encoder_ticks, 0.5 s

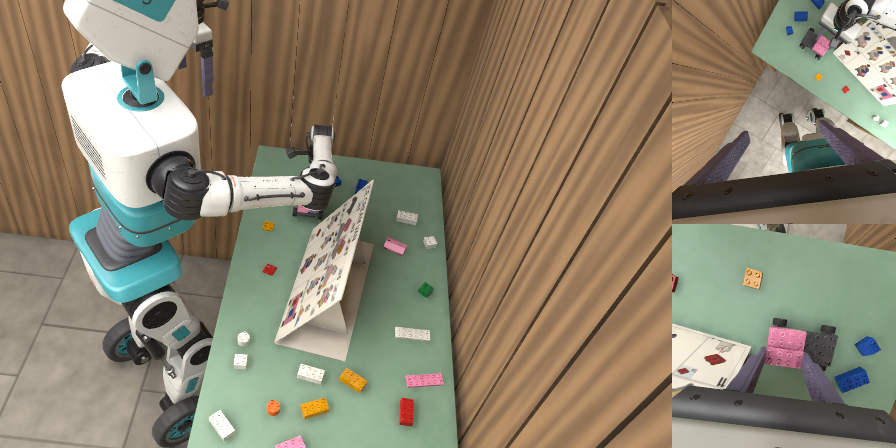R joints 76 17 -96 68 -99 76 -86, 534 -95 797, 0 -1 -100, 66 75 0, 62. L joints 111 35 -60 118 -51 115 -82, 272 138 1195, 0 0 -100, 0 -100 0, 128. Torso joints 383. Base. Camera -354 -1126 2182, 47 49 -74, 79 -60 11
2913,2241,957,2822,920,2914,1071,62,3317,2442,1368,3393,1471,3360,1113,128,383,0,0,2048

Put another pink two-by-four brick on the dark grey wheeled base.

2909,2238,955,2817,918,2910,1070,52,3317,2442,1368,3393,1471,3360,1113,128,383,0,0,2048
